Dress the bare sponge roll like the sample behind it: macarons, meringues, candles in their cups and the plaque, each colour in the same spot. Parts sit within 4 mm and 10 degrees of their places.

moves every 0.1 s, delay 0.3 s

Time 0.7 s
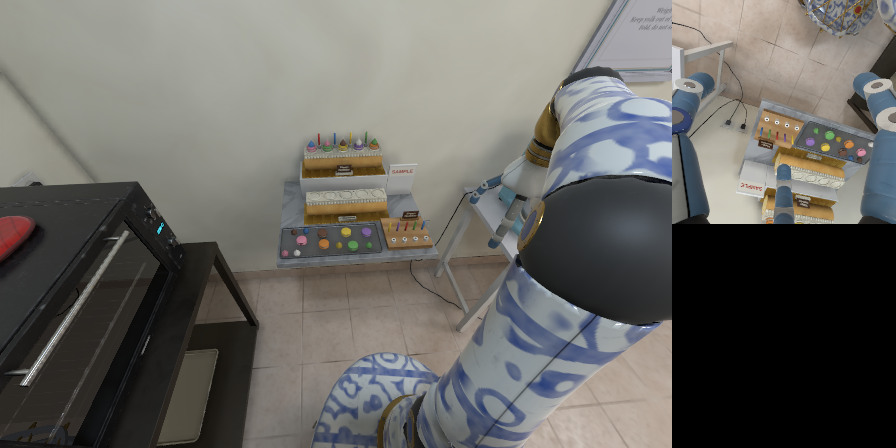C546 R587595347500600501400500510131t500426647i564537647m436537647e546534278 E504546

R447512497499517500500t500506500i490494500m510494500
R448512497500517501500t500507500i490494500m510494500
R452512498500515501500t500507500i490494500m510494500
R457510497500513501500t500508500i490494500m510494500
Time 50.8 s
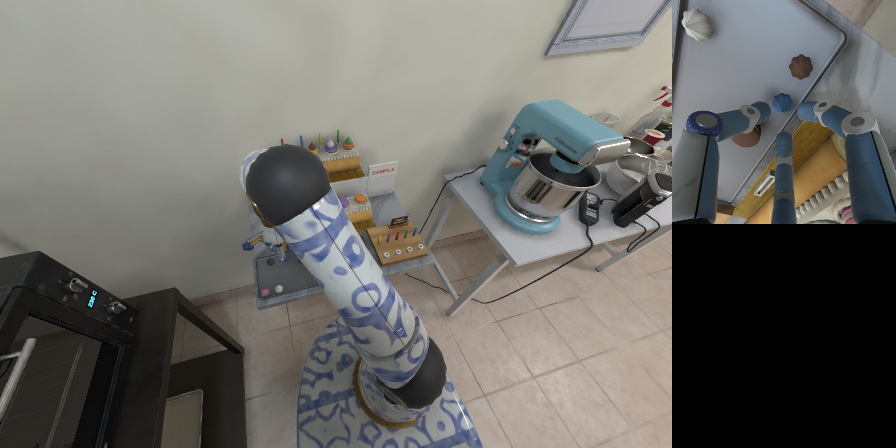C551 R456666359500600500475500597029t500477646i520512646m481511647e485550305 E486551

R500515500
R500509500
hold
Rm501500500
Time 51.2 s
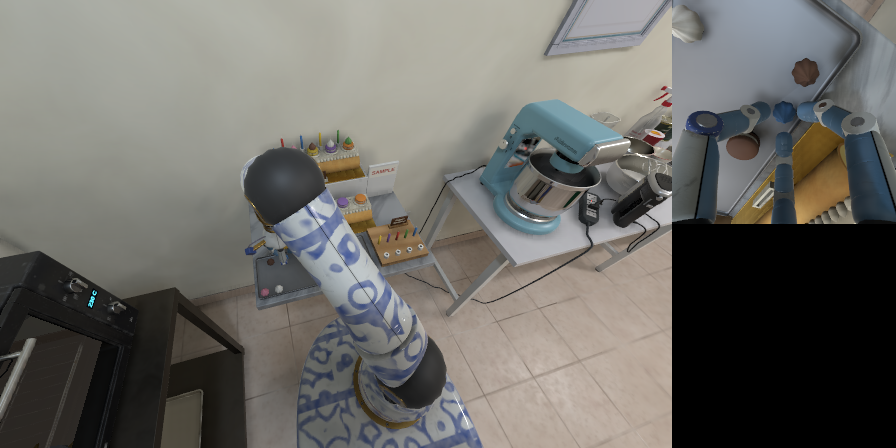C551 R457673359500600500475500597029t500477646i520512646m481511647e483553308 E486551

Rt500503499i495497498m505497498
Rt500504499
hold
R500501500
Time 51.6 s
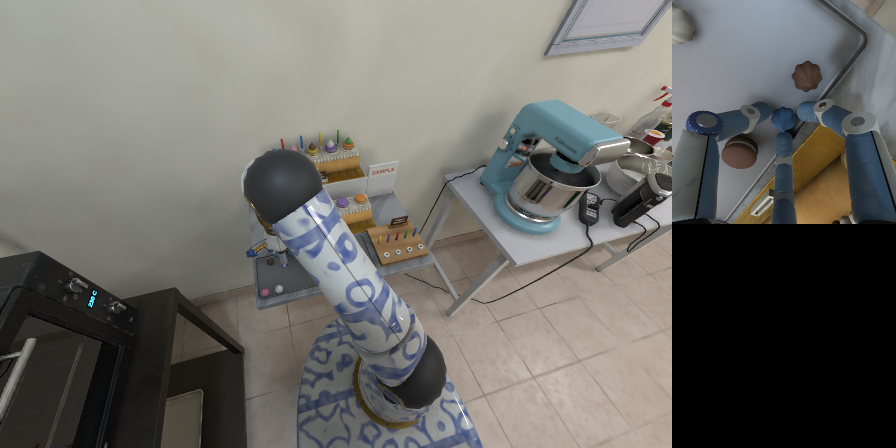C551 R456675359500600500475500597029t500477646i520511646m481511646e483554309 E486551

Rt500502500i498499500m502499500
hold
hold
R500501500500500500500m503498499
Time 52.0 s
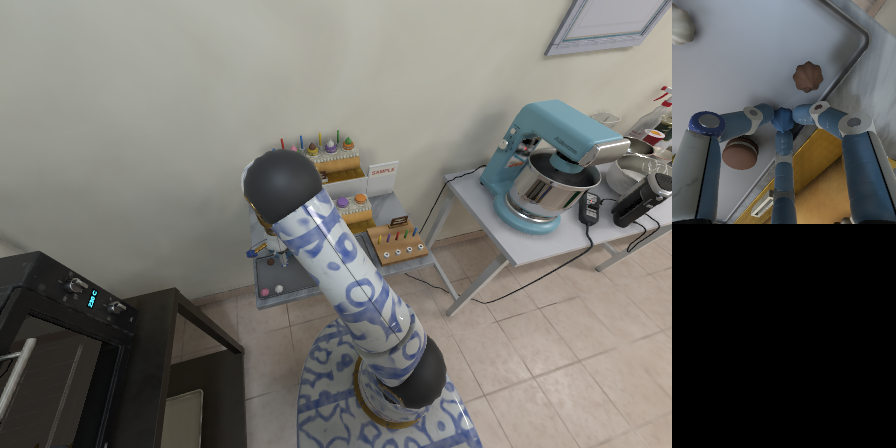C551 R456675359500600500475500597021t500480645i516509644m485509645e483554309 E486551

Rt500502499i498499499
hold
Ri497498499
R500499501t500502500
R500491502500499500500
R501482504500496500500
R502479506500491500500i498499499
R502479508500485500500
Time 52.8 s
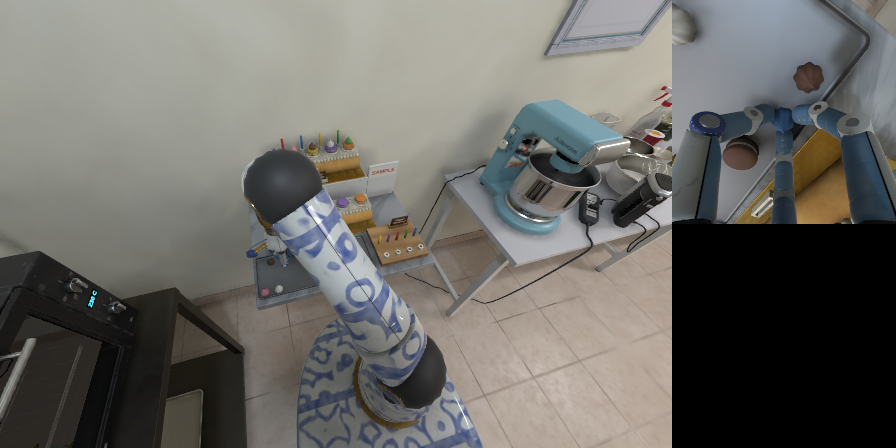C551 R457675359500600500475500597019t500481645i515509645m486508645e483554309 E486551

R502482509500482500500
R501483509500481500500
R501484508500482500500
R502485508500482500500i497499499
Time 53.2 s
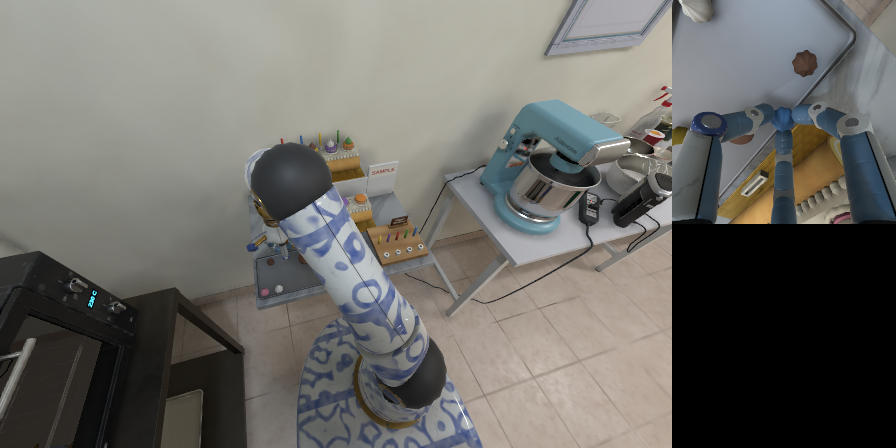C551 R457667361500600500462500593019t500481646i515509645m486508645e487551308 E486551

R502485508500482500500
R502486508499482500500
R502486509499482500500
R503486509500482500500
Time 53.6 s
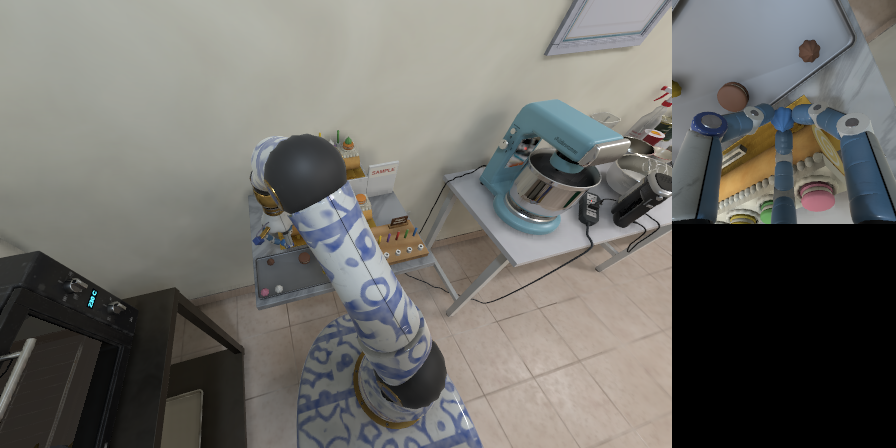C551 R458660365500600500438500579019t500481646i515509645m486508645e491549309 E486551

R502486509500482500500
R502486511500482500500
R502486512500482500500
R504487514500482500500
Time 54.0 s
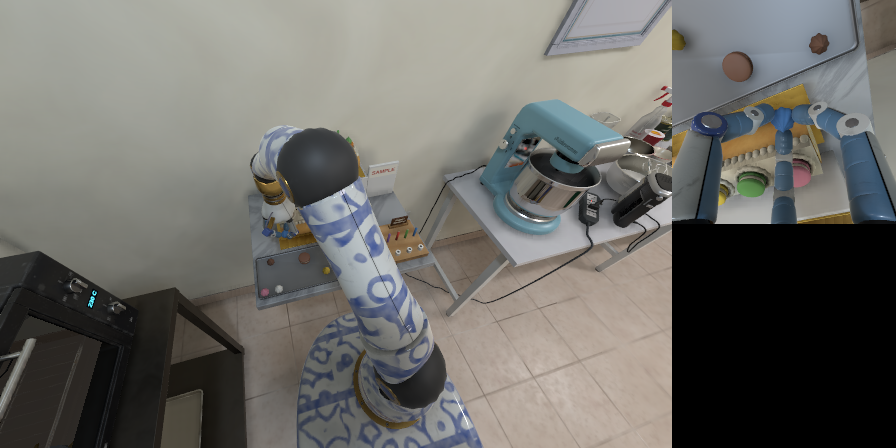C551 R459654368500600500419500559019t500481646i515509645m486508645e494548310 E486551

R504491514500486500500
R503495514500491500500
R502498509
R500500502500499500500
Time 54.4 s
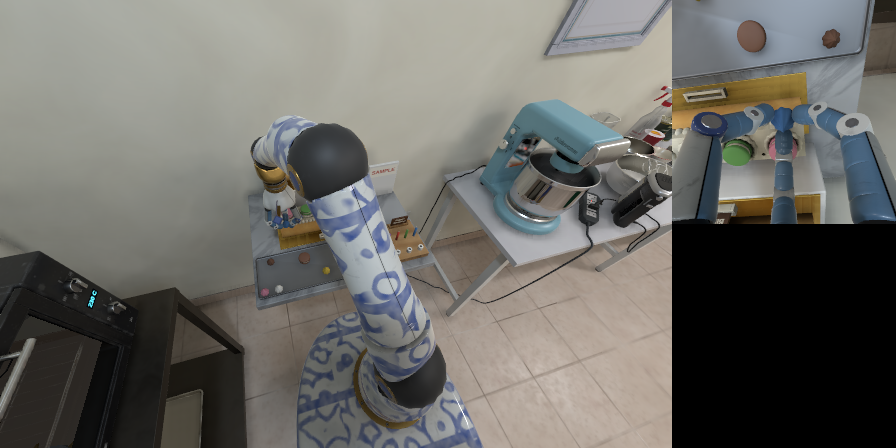C551 R460648374500600500406500535019t500481646i515509645m486508645e497548312 E486551

R500500500
R500500500
R500500502i498498499
R497500511
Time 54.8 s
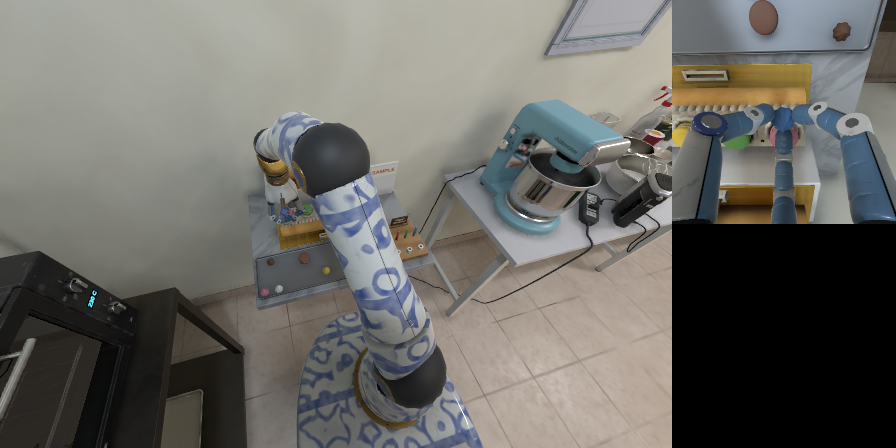C551 R461646377500600500404500527019t500481646i515509645m486508645e497549314 E486551

R494500520
R493502524m502499499
R494505522
R496507515i497499499
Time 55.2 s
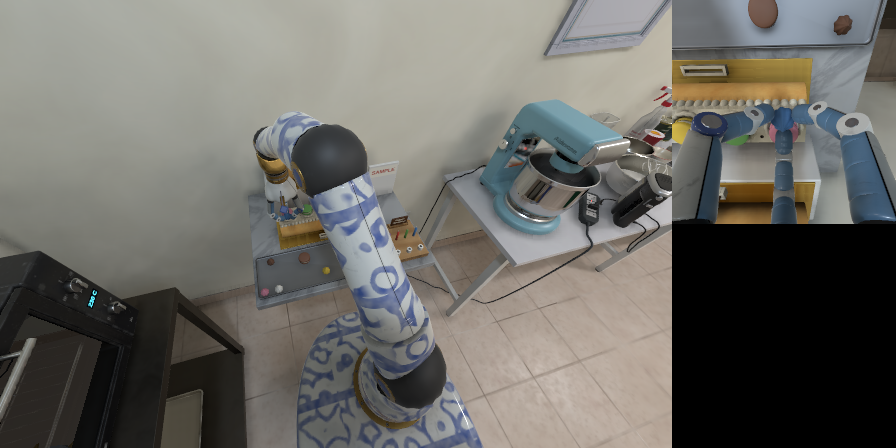C551 R460646381500600500404500527019t500481646i515508645m486508645e497550316 E486551

R498508507
R500504502
hold
hold
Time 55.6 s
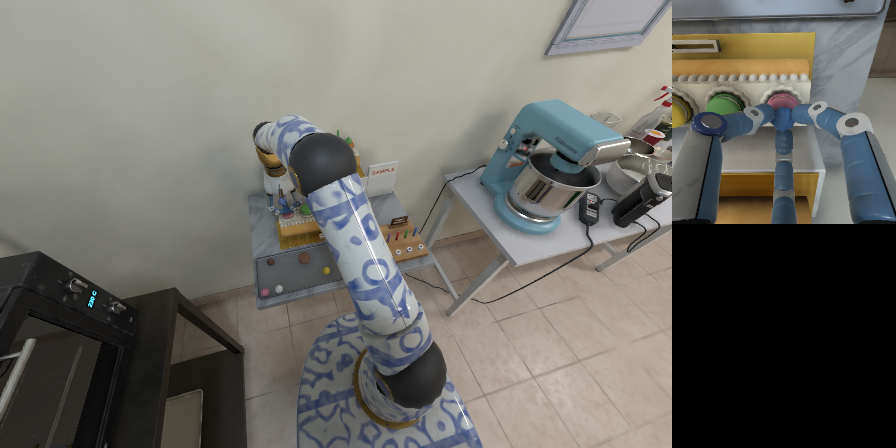C551 R457649388500600500404500527019t500481646i515509645m486508645e494557323 E486551

R500500500
Ri498499499
R500501500t500501500i499500500m501500500
Rt500499500i501500500m499500500
Rt500498500i501501500m499501500
Ri501501500m499501500
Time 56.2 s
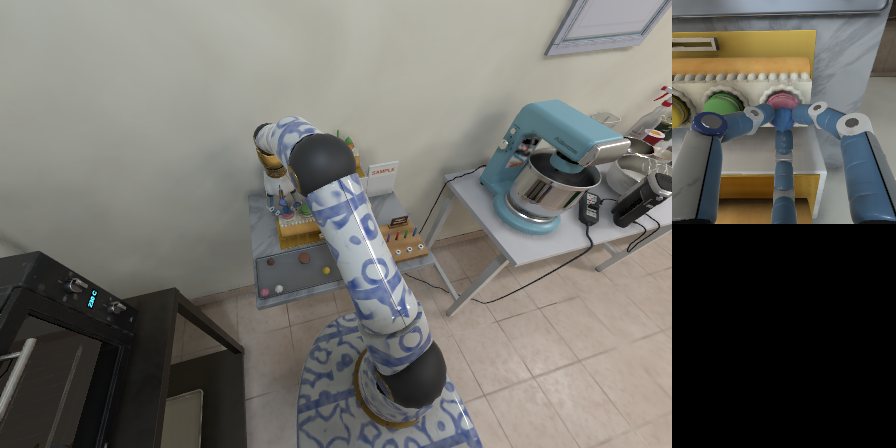C551 R457650389500600500404500527019t500481646i515509645m486508645e494558323 E486551

hold
Rm498501500
R500498500i502501501m497501501
R500489500t500499501m497501501
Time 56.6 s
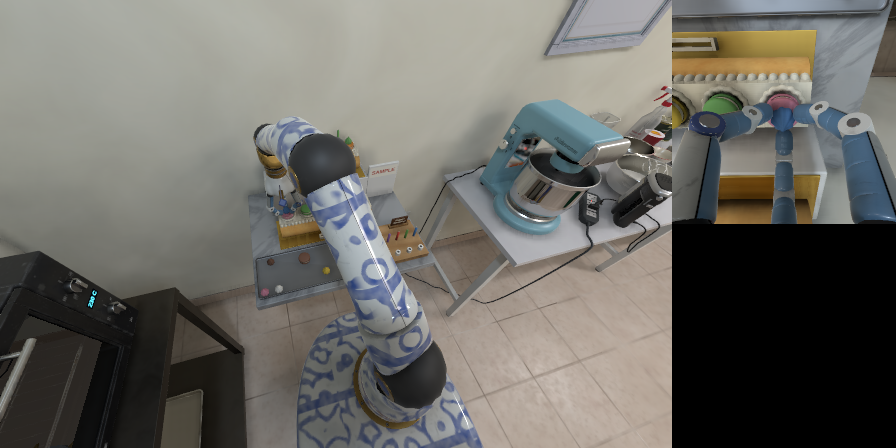C551 R457650388500600500404500527022t500479646i516510645m484509645e494558323 E486551

R500479498500499500500i503501501
R498475490500497500500m498501501
R496478480500494500500t500499500
R493493465500490500500
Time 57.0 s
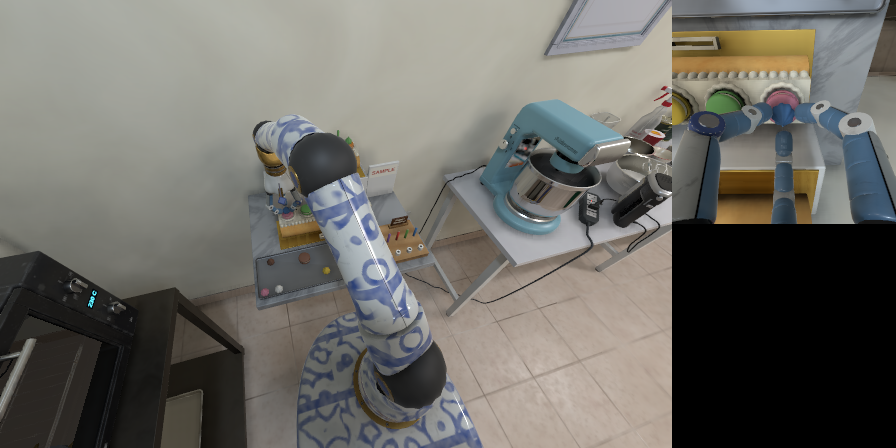C551 R457647388500600500404500527026t500478646i518510646m482510646e494557322 E486551

R490509454500487500500e500482475
R488520450499485500500e498486476
R489525451499484500500
R490528452499484500500
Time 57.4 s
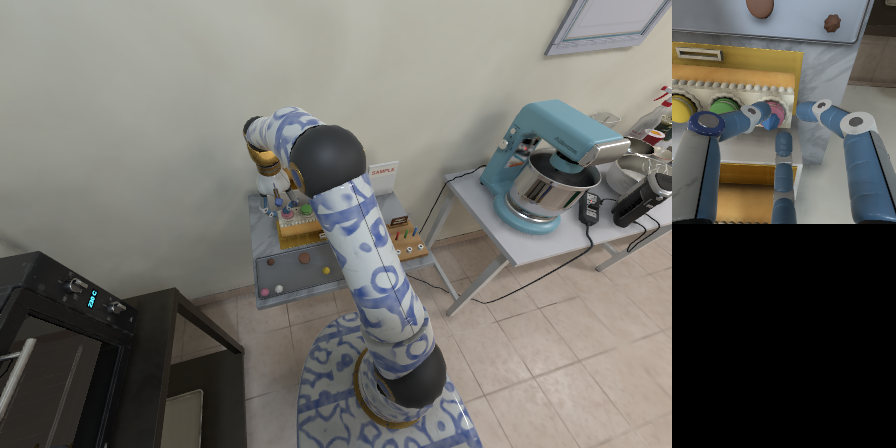C551 R455641377500600501401500516028t500477647i519511646m481511647e496550316 E486551

R490528453500484500500
R490528452500484500500
R490527452499485500500
R491523456499487500500
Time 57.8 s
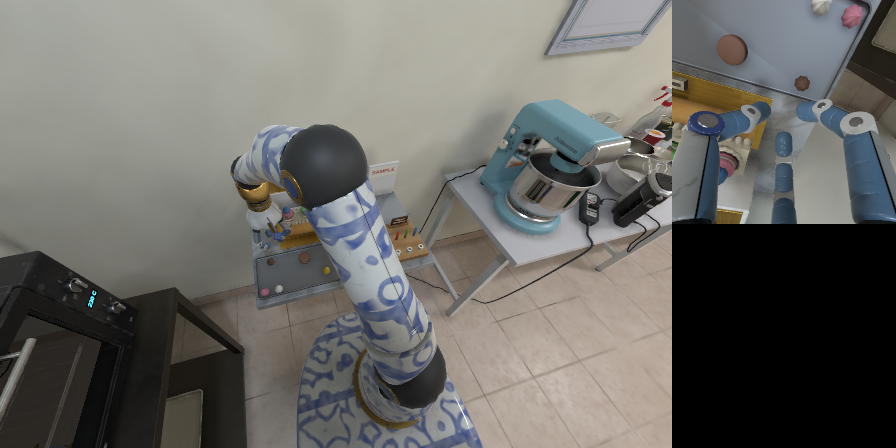C551 R451652356500600500400500492029t500477647i519511646m481511647e496545307 E486551

R491519460499489500500
R493512470500493500500
R496506480500497500500
R498502490
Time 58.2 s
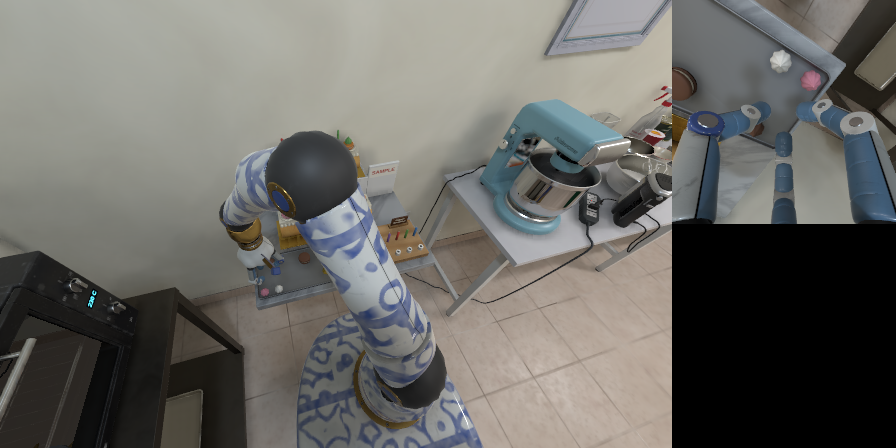C551 R446663336500600500404500471029t500477647i519511646m481511647e493544302 E486551

hold
hold
hold
R501504502
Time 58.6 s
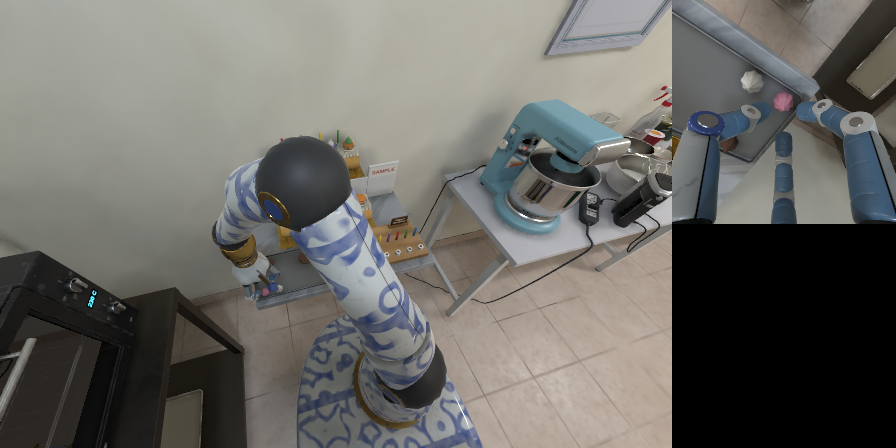C551 R445666329500600500406500467029t500477647i519511646m481511647e491544299 E486551

R502510503
R502515503500499500500
R502516503
R502512505
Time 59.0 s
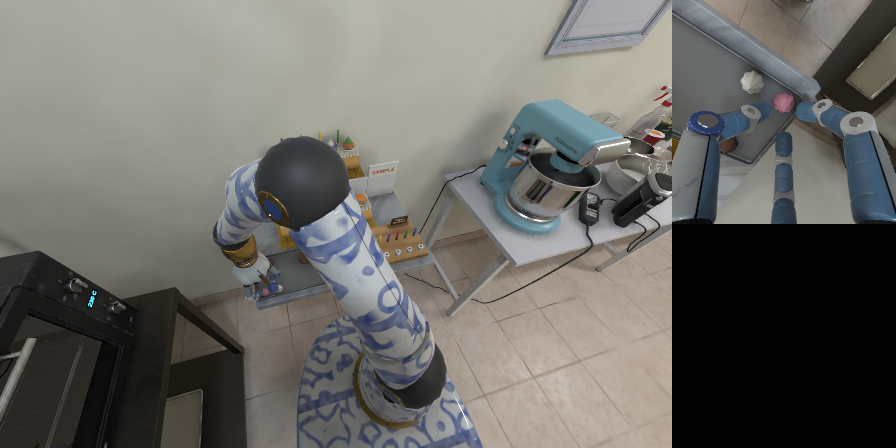C551 R445668330500600500406500467029t500477647i519511646m481511647e490545301 E486551

R502506508
R501505507
R501505503
R500504501
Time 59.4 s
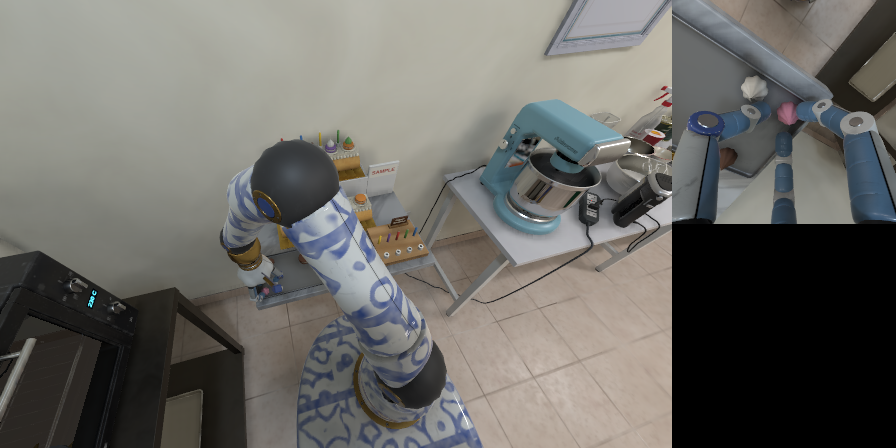C551 R446673331500600500406500466029t500477647i519511646m481511647e488547303 E486551

hold
hold
Rt500503500i498499500m502499500
Rt500505500i496498500m504498500
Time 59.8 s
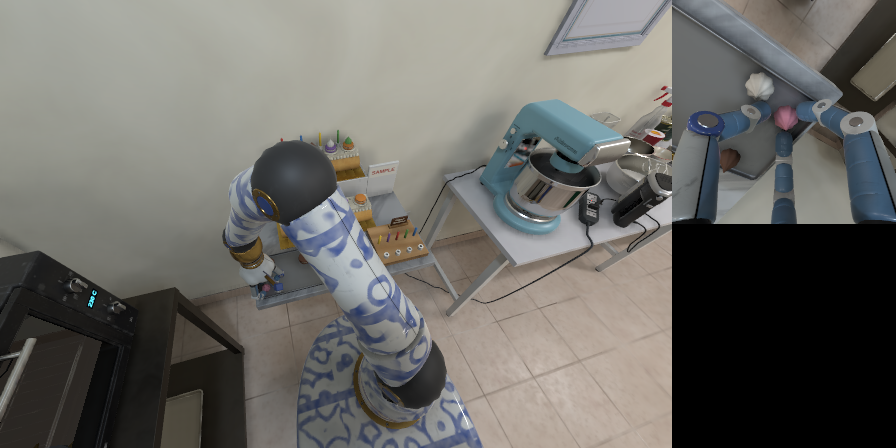C551 R446675333500600500406500466028t500477647i519511646m481511646e487549305 E486551

hold
Rt500505500i496498500m504498500
Rt500505500i496498500m504498500
Rt500501500i499499500m501499500
Rt500504498i495497497m505497497
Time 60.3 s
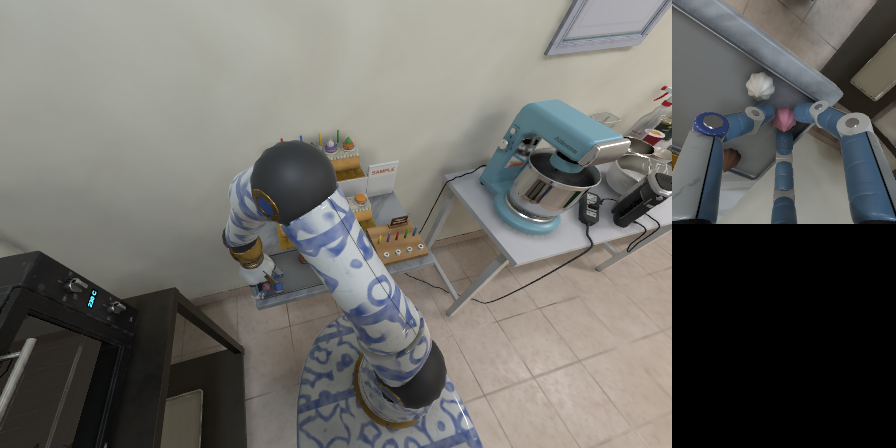C551 R446675333500600500406500466021t500481647i517509646m484509646e487549305 E486551

hold
Rt500506498i493496497m506496497
Ri494496498m505497498
hold
hold
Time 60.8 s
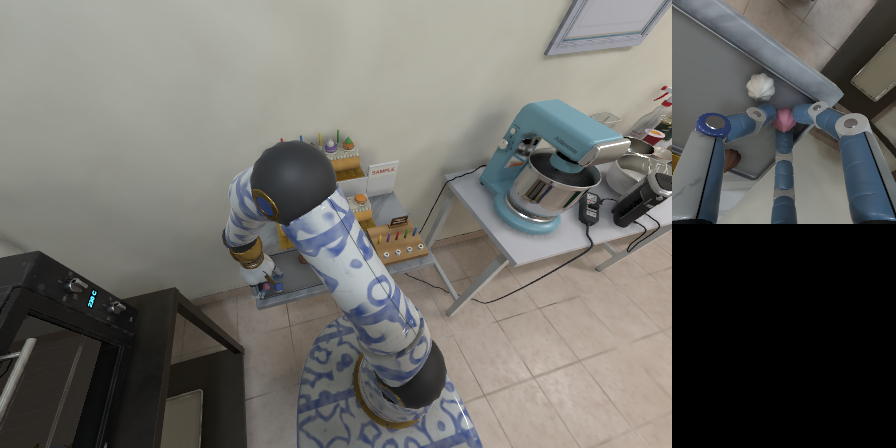C551 R446675333500600500406500466018t500483646i515509646m486508646e487549305 E486551

hold
R501493501
R503483505499502501500
R510474514500506501500
R516469524500509500500
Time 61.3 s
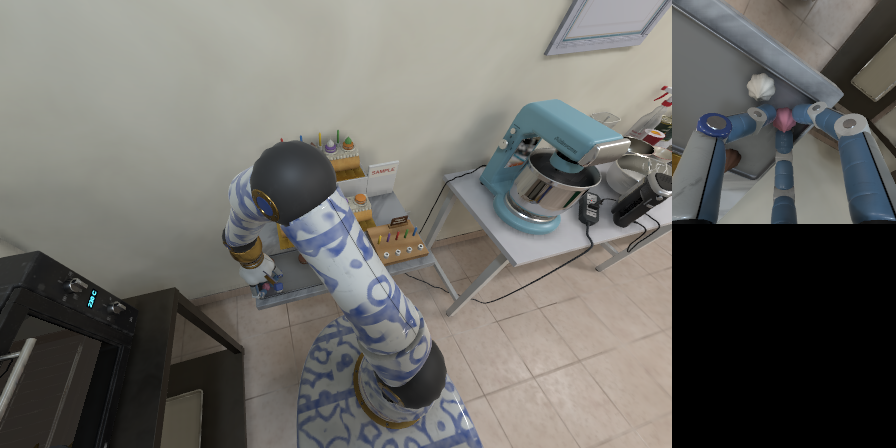C551 R446675333500600500406500466018t500483647i515509646m486509646e487549305 E486551

R519467531500512500500
R520469533500514500500
R522473534500515499500
R523475536500515499500
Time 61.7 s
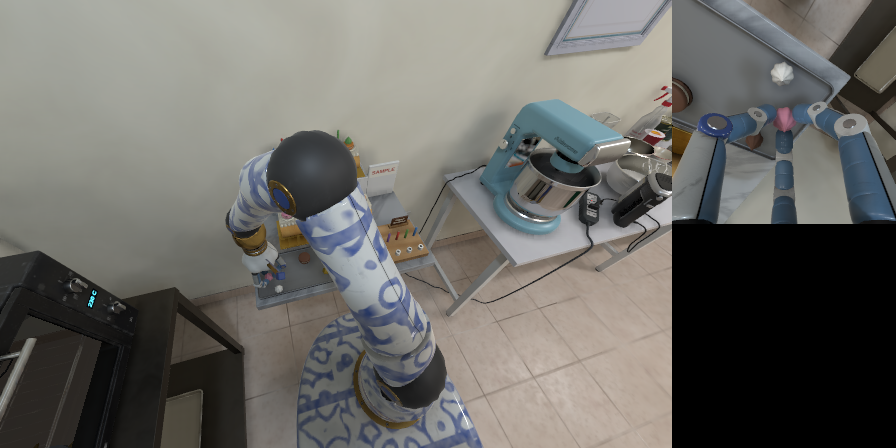C551 R450665339500600500404500474018t500483647i515509647m486509646e494544303 E486551

R523477538500515500500
R524480538500515500500
R525484539500515499500
R525489539500514499500e501506513
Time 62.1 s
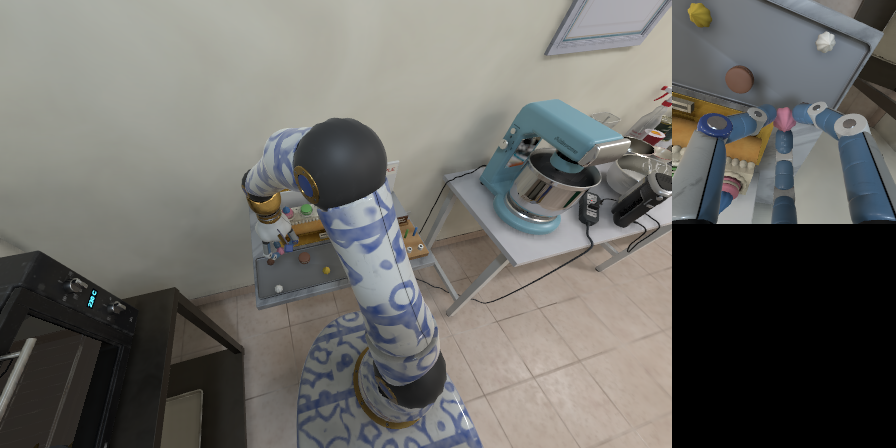C551 R459652354500600500400500495018t500483647i515509647m486509646e501541304 E486551

R523495536500512500500
R519501530501509500500
R514505522501506500500
R509505514
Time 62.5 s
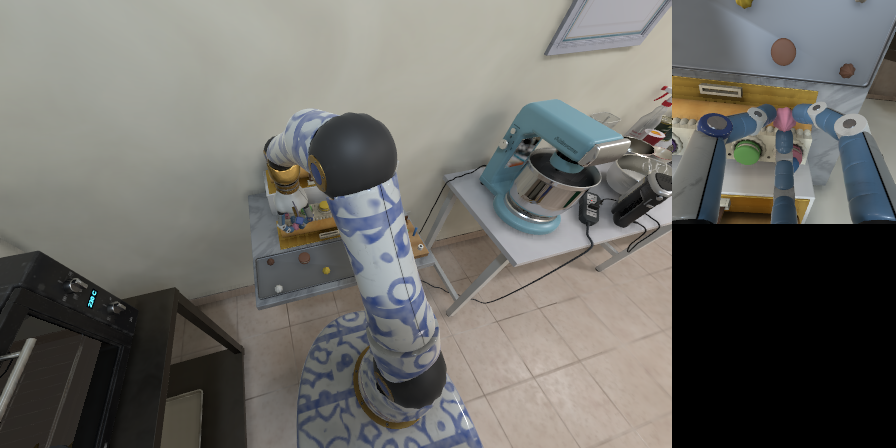C551 R471645372500600499402500519018t500483647i515509647m486509646e503544311 E486551

R504503506
hold
hold
R497500511
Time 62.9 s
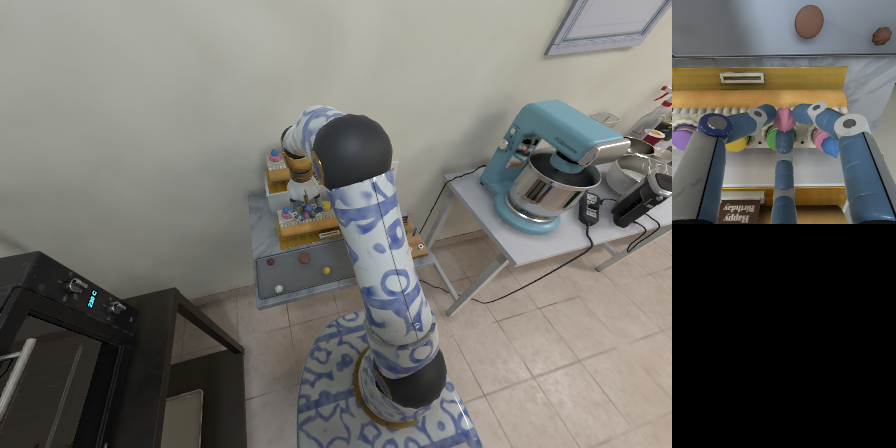C551 R476646380500600500404500526018t500483647i515509647m486509646e504546315 E486551

R495500522
R494503527
R494505523
R496506514
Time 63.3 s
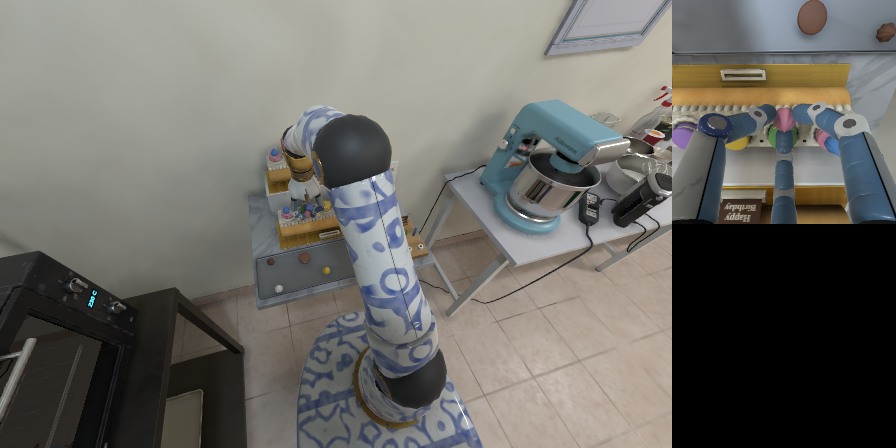C551 R476646383500600500403500526018t500483647i515509647m486509646e503547316 E486551

R498507507
R500505503
hold
hold
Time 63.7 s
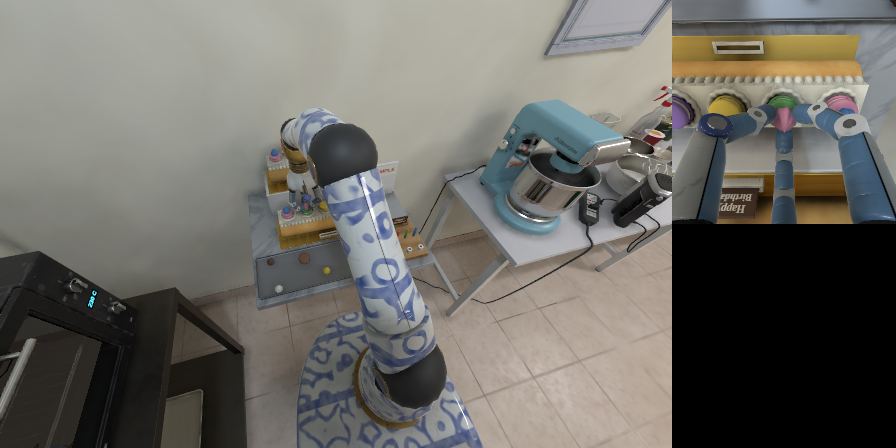C551 R473648392500600500403500526018t500483647i515509647m486509646e501554323 E486551

hold
Rt500503499i497498499m503499499
R500501500t500501500i499500500m501500500
Rt500499500i501500500m499500500
